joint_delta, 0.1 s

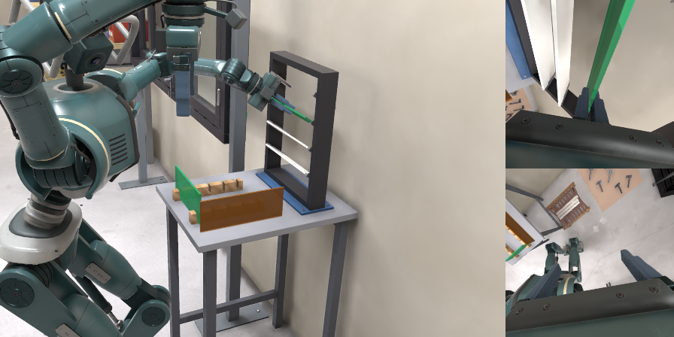R joints 3 141 24 81 -37 115 -166, 308 -366 521, 1 0 -100, 0 -100 0, 110. L joints 113 70 -105 112 -124 53 -22, 575 330 293, 84 0 -54, 53 22 82, 6. Torso joints 302. Base. Camera 371 -1213 765, 6 91 -40, 100 -5 4

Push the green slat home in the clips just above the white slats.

L473475489449476471504494
